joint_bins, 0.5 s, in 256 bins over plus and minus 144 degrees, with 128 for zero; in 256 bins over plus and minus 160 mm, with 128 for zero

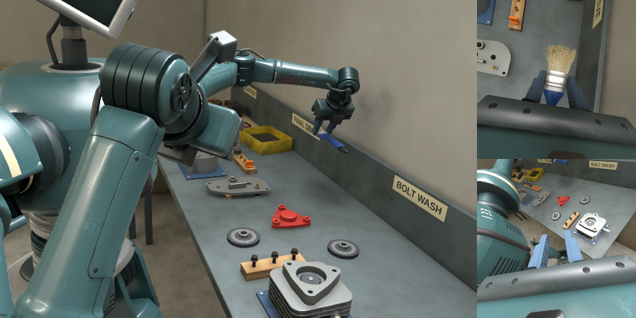R joints 63 32 -23 126 -67 88 3, 299 -48 414, -13 83 -54, 99 6 -14, 28. L joints -1 95 -6 69 -114 96 108, 270 752 209, -34 41 -85, 77 64 0, 38. Torso joints 457. Base. Camera 545 -521 606, -37 85 -37, 91 41 5

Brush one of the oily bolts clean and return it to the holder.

128 128 128 128 128 128 128 64 129 128 127 128 128 128 128 64 128 102 174 132
